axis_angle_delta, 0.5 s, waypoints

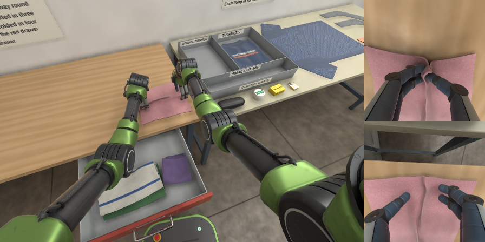R 789 -123 833, -3 0 -100, -95 -32 3, 56, tips 0 -37 145, 12 36 147, -12 35 146. L 751 84 818, 0 -1 -100, 98 19 0, 0, tips 0 9 144, 12 -8 146, -12 -6 146. Base. Head -10 55. Camera 106 -13 1552, 56 -10 -82, -17 -99 0

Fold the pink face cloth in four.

right position: 0.9 0.5 -1.0; rotation: -0.94 -0.35 0.04 0.6; gripper: 5.6; thumb: 0.0 0.0 0.0; index: 0.0 0.1 0.0; middle: 0.0 0.0 0.0
left position: 0.0 0.0 -0.4; rotation: 0.00 1.00 0.00 0.1; thumb: 0.0 -2.1 -1.2; index: 0.0 1.9 -1.0; middle: 0.0 2.0 -1.0
base: 0.0 0.0 0.0
head: 0.0 0.1
